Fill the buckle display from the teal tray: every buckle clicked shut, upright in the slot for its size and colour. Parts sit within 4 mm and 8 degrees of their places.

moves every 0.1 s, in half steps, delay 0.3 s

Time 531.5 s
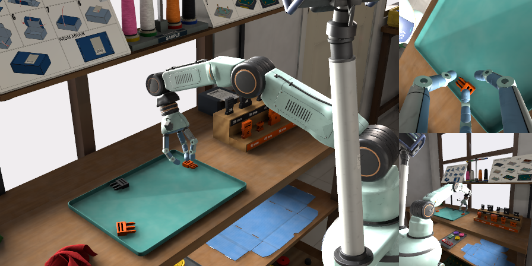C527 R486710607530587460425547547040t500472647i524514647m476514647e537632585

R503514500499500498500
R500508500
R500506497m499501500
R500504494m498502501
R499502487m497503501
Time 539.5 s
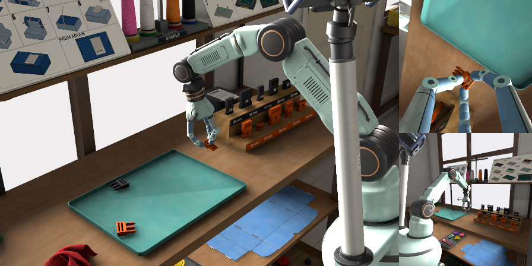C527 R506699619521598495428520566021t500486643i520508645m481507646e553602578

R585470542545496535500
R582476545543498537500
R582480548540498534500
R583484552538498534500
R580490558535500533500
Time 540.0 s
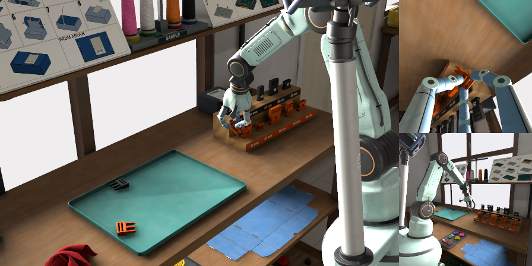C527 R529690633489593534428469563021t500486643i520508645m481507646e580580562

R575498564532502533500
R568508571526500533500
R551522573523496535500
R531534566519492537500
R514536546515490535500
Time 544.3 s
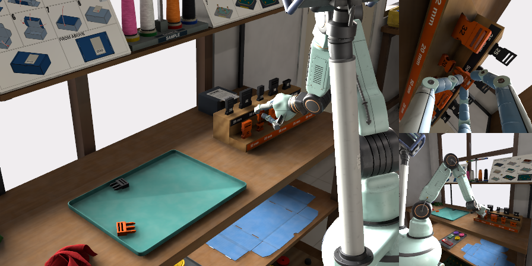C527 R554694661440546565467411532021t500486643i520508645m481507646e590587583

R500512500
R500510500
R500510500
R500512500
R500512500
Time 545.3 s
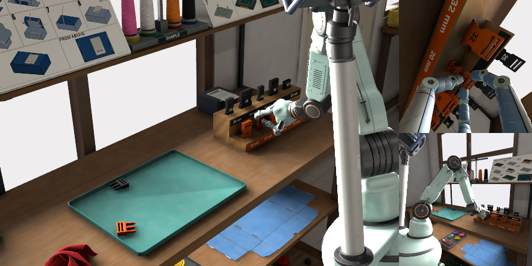C527 R554700661439547564466412532021t500486643i520508645m481507646e590590588

R500504500
R500498500
R500494500
R500494500
hold
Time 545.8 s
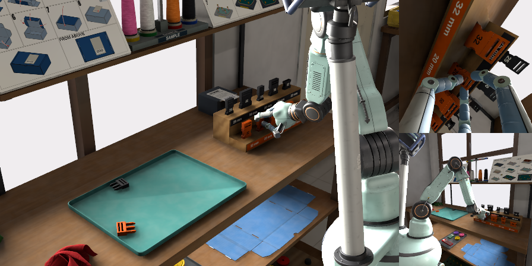C527 R554702661439547564466412532021t500486643i520508646m481507646e590591590

hold
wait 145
R500504500
R500506500m510498496
Rt500497501i493500498m507500498
Rt500491503i499503500m500504500
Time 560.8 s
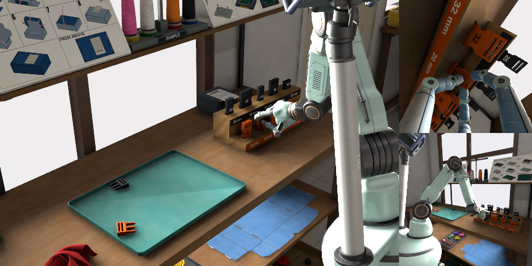C527 R554701661439547564466412532021t500486643i520508645m481507646e590591589

Rt500487503i503506501m496506501
Ri504506501m495507501
Rt500494501
Rm498502500
hold
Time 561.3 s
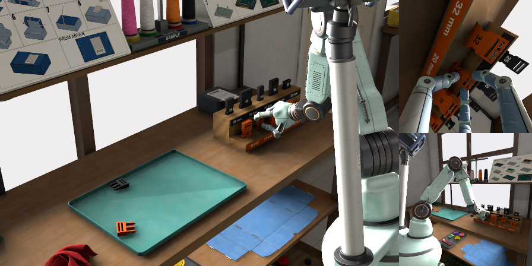C527 R554702661439547564466412532033t500476646i522512646m478511646e590591589

R500498500
R500488500503498500500
R497474497504498499500
R481460479505496496500
R463454458501494492500t500494500i505503500m495503500
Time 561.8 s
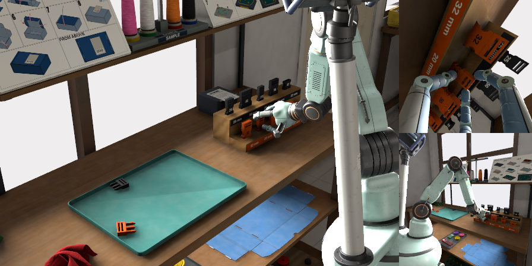C527 R554701661439547564466412532040t500472647i524514647m476514647e590591589

R440466435496490480500t500489500i509505500m491505500
R424482417491484471500
R418492410488482468500
R418498410489480467500
R421500413491478468500
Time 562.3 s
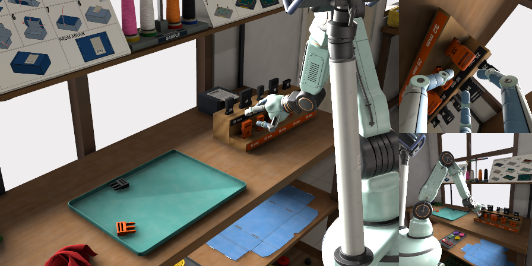C527 R545692650440553560454416529054t500464647i530518647m470517647e588583575

R421502413489478470500
R421504413489478470500
R418506413489478470500
R416508411491478468500
R417512408491478468500
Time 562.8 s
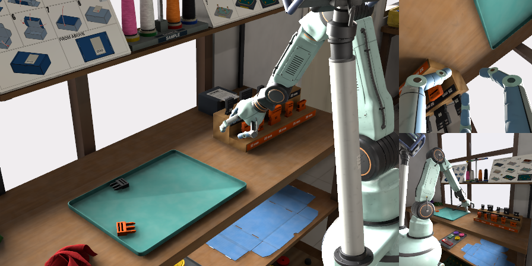C527 R523692625450575543426437525061t500461647i533519647m467519647e587576557

R415514404492478467500
R417514405494478466500
R417514405492480464500
R417512408492482464500
R417512408497484466500
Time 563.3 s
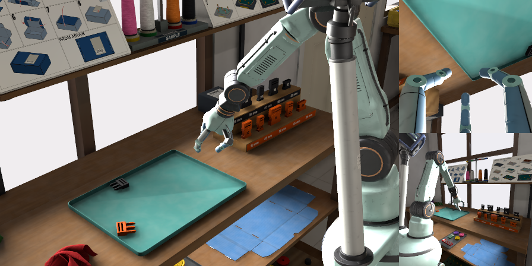C527 R501695599469590530407464511061t500461647i533519647m467519647e580577555

R417514408499486469500
R419516411497488473500
R418516410497488476500
R418518410501490480500
R419518408501492483500
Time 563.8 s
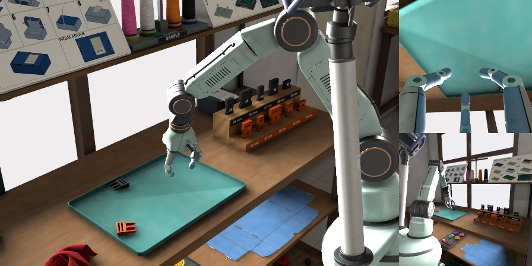C527 R479698574495597524400496497061t500461647i533519647m467519647e557588552

R421520410499492487500
R421522413499492490500
R428524422500496494500
R440524435499498496500
R460520458499500496500
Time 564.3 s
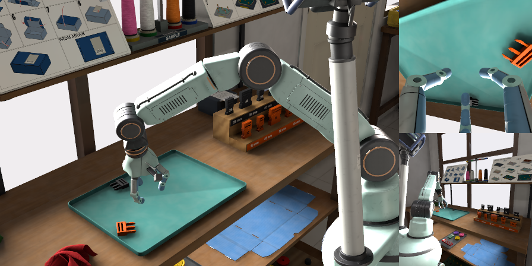C527 R458703548511596525402514488061t500461647i533519647m467519647e534608541

R477518477500502497500
R489510491
R496502498500500500500
R500500500
hold
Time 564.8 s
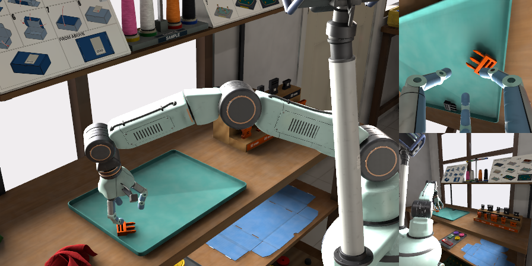C527 R447709535515596525403519488061t500461647i533519647m467519647e522629532

hold
R503508500
R506516500
R504514499
R502508499
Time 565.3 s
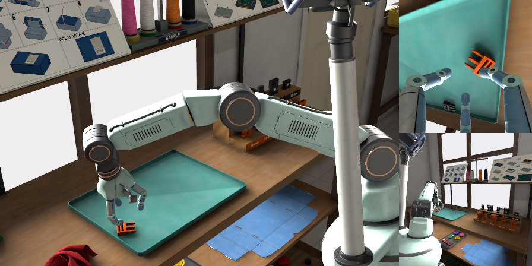C527 R447709535515596525403519488061t500461647i533519647m467519647e521630531

R503506500
R505504503i502501501
R511504504
R517504504i503500501
R524504503i504500501
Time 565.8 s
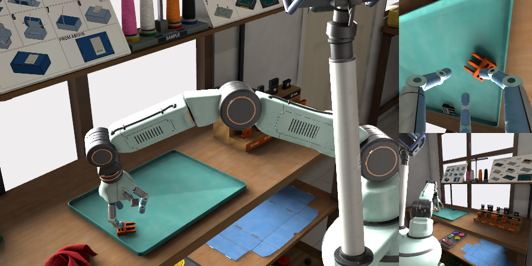C527 R448711535515596524402518488060t500461647i532519646m467519647e522629531

R531504505
R528504505i505500502
R521502503
R511490501i506499502
R505480496499500496500
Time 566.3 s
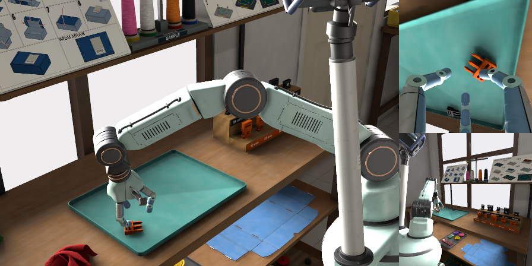C527 R453711536515596524402518488060t500461647i531520646m467519647e525622533

R497484479487500488500i501500500
R492498464477500480500i498500499
R492510467475500477500i497500499
R496516480476500481500
R498512491485500489500
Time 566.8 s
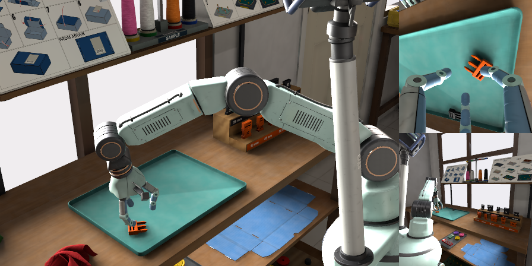C527 R455708534519596520403521487063t500461647i536519648m467519647e525621533

hold
hold
hold
R499504498
R496510498501502502500
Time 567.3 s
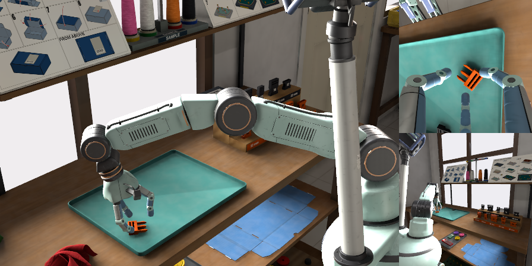C527 R455711528532595505407532482061t500461647i534519647m467519647e520634534

R497514500
R500514500
R500516500
R500518500t500505500i495498500m504497500
R500512500
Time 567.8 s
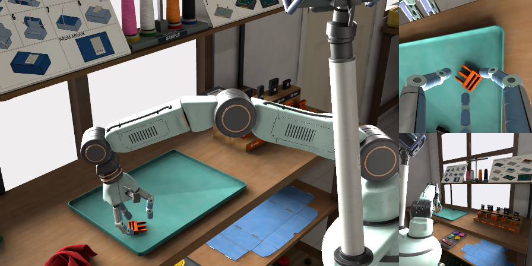C527 R454713528531595506407532484061t500461647i534519647m467519647e519635533

R500506500t500505500i495497500m504498500
Rt500505500i495498500m505498500
Rt500502500i499500500m501500500
Rt500502499i495498499m505498499
Rt500505498i491496497m509496497
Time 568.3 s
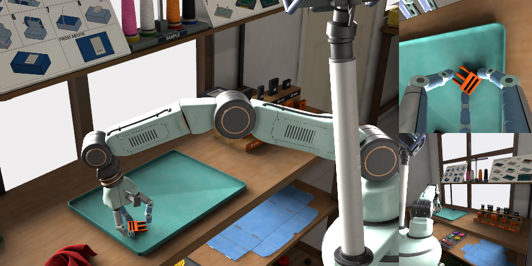C527 R454716528531595505406531484052t500467647i530516647m470517647e519636533

Rt500507497i488495496m512494496
hold
hold
Rt500501500
Rm511498497
hold
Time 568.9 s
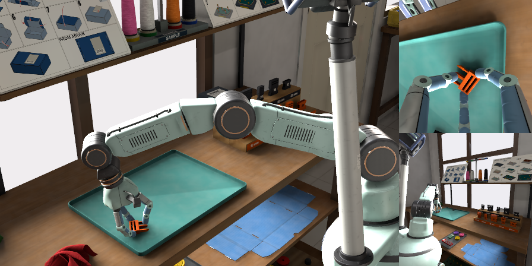C527 R454716528531595506406531484042t500475644i529513646m471512646e519636533

R500494500t500498501i492499498m509499498
R500480500500500503500t500499500i490498497m511498497
R511468512i489498497
R532460536503502500500t500501500
R553460560506506498500
R569468575509510498500
R578476583510510499500
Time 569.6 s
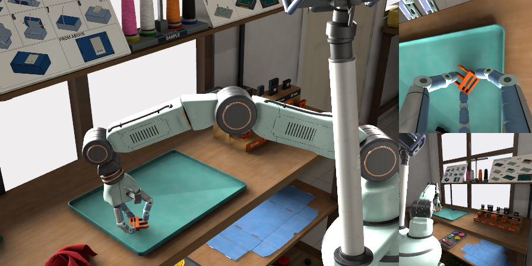C527 R455712529530595506406530483042t500475644i529513646m471512646e520632534

R580482584511510504500
R580482584511512506500
R581482586509512508500
R581484586509512511500
R582486585512512514500
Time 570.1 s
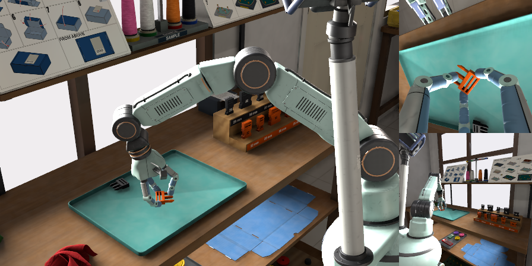C527 R473705550530595511405530493042t500476644i529513646m471512646e534609545

R584486583512512516500
R584488583512514519500
R581488583513514521500
R582488585514514522500
R584488583514516525500
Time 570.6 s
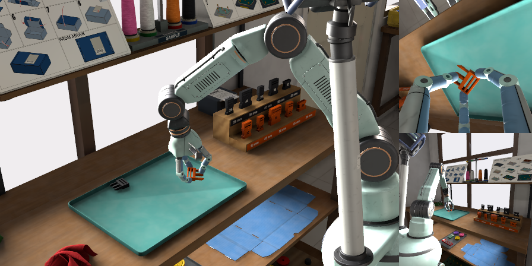C527 R495701574519597516402518507042t500476644i529513646m471512646e554591554

R584490583515518529500
R584490583515518529500
R582490585515520529500
R581490583515520526500
R582492585515522524500
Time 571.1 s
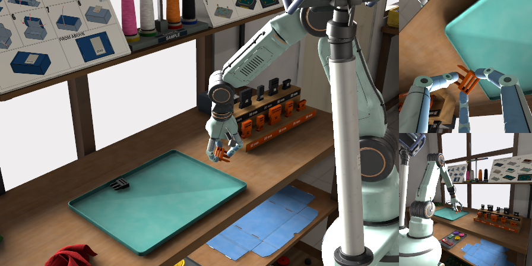C527 R517698597499596527403493523042t500476644i529513646m471512646e577579555

R582492587515524524500
R581492589514524522500
R579492587513522521500
R581492589513522521500
R582490593514522519500
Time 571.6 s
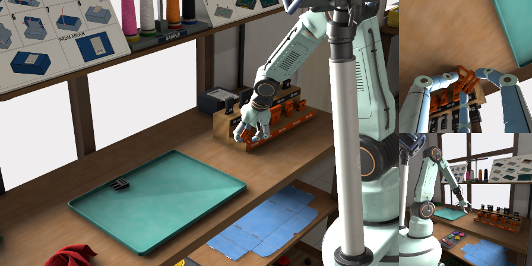C527 R539695621481589541415465538042t500476644i529513646m471512646e590574553

R580488594513520521500
R582490596514518522500
R580492594514514522500
R579494596515512524500
R579496599515510526500
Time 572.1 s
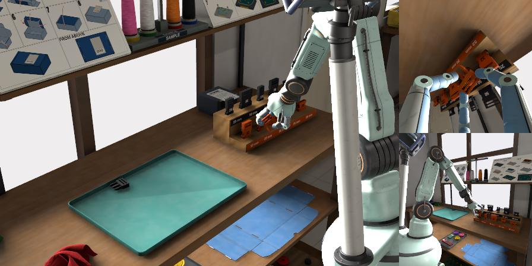C527 R558694643474580554431446548042t500476644i529513646m471512646e591576559

R576498596517506528500
R575498597518502532500
R572500600519498534500
R569504599519494531500
R560506596519490528500
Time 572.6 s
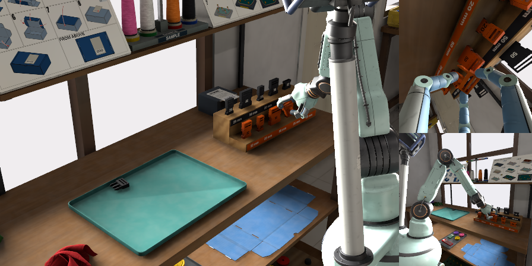C527 R580692671461564567454424546042t500476644i529513646m471512646e596582578

R550508590521486524500
R534510574519486518500
R518512551513488515500
R505510527509492511500
hold
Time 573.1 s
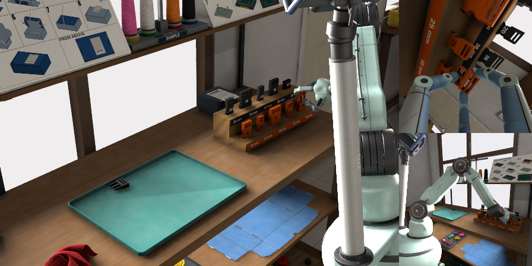C527 R597692697441538571475408529042t500476644i529513646m471512646e612600602

hold
hold
hold
hold
hold
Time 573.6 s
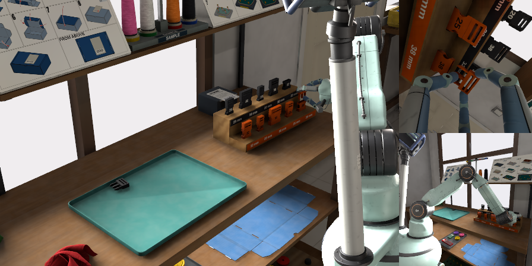C527 R599693704434528570481404521042t500476644i529513646m471512646e617609609

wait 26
R500502500
R502506499501498502500
R503510500
R503512500501500502500
R500510500501500502500
R499510498
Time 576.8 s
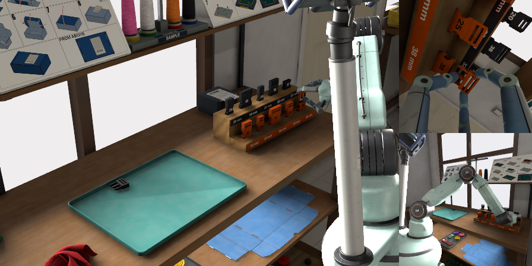C527 R599694704434528569481404520042t500476644i529513646m471512646e618610610

R500512500
R500512500
R500512500
R500510500492500494500
R500508500482500486500
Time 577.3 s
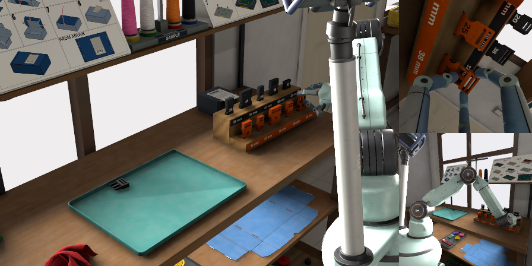C527 R600697704433527570482404520042t500476644i529513646m471512646e618612611

R502506499480500480500
R502508499483500483500
R502510499485500486500
R502510499485500486500
R500502500489500491500
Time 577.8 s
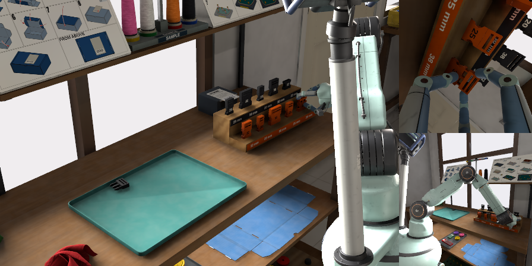C527 R600700704437541566472409530042t500476644i529513646m471512646e617610610

R500496500i489497497
R500492500499500498500
hold
hold
hold
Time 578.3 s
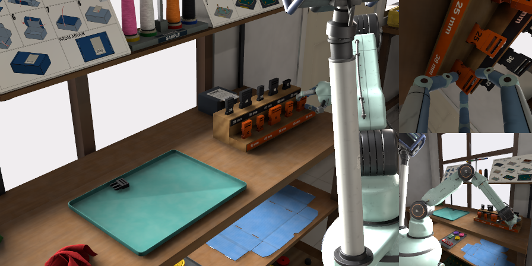C527 R600701704440552561465414538042t500476644i529513646m471513646e615607608

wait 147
R500502500
R500504500
R500504500t500496500i493500498m507500498
Rt500491502i499503500m501503500
Rt500487502i504506501m496506501
Rt500490502i504506501m496506501
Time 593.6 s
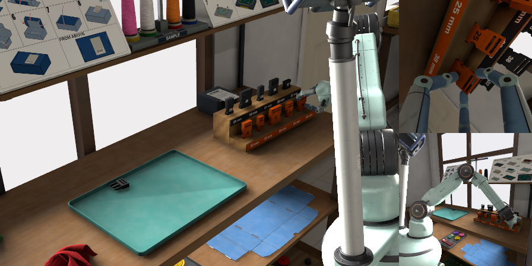C527 R600701704440552561465414538042t500476644i529512646m471512646e615607608

Ri504505501m496505501
Ri502502500m498502500
hold
R500498500
R500486500
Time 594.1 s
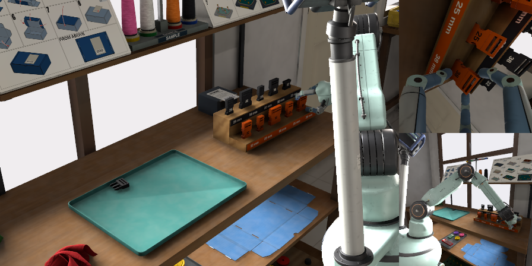C527 R600702704440552561465415538058t500463646i532518647m468518647e615607608

R497472497502500499500
R486458478500504500500
R472452453497510503500t500501500
R451464426487518503500t500504499i495497499m505497499
R435482408478524506500t500503500i497498500m503498500
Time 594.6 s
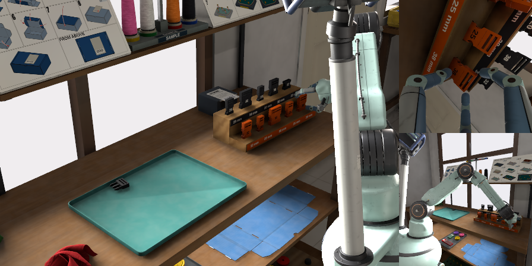C527 R600700704441552561464415538061t500462647i533519647m466520647e615605607

R426494400474526507500t500503499i496498499m504497499
R421498399474528507500t500499500i501500500m500500501
R420500403474528507500t500499500i501500500
R418502407474528507500i501500501
R415504410476526506500
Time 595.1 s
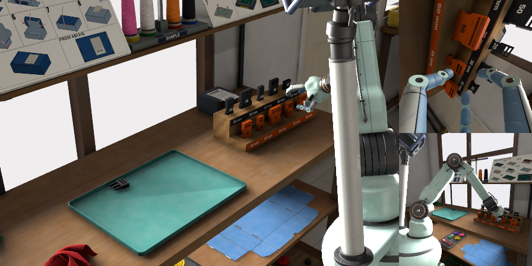C527 R586691683450558564476420554054t500465646i530517646m470517646e602588589

R414504411476524506500
R409504412474522507500m500500499
R409504415474520507500
R409506418474518507500
R409508421476516506500
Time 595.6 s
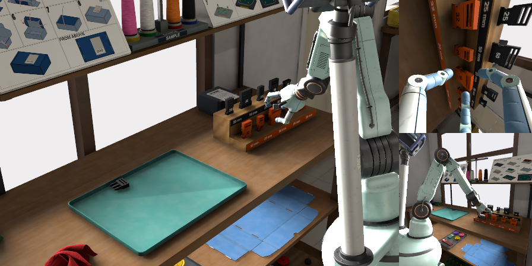C527 R566692660462569561495432573055t500465646i531518647m469518647e592578567

R411510426476516506500
R414510432476516506500
R411512432473518505500
R403514429470520505500
R397512428467522505500
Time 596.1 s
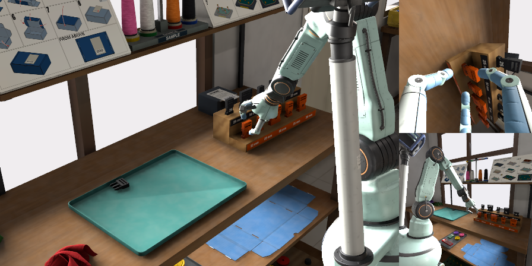C527 R543693636469581550514452587055t500465646i531517647m469518646e589575556

R394512428466524503500
R394512431464524502500
R392512435466524501500
R391512439466522501500
R390512442466522501500
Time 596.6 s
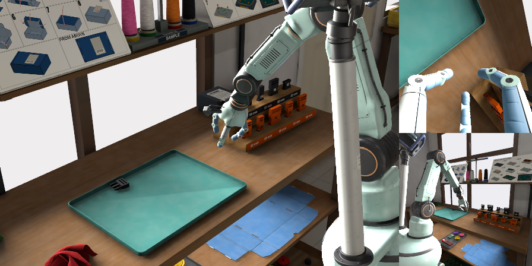C527 R515696615475592530535480591055t500465646i531517647m469518646e581578558

R391514446466522501500
R390516448466522501500
R387516450466520501500
R385516454467518502500
R386520459469518504500
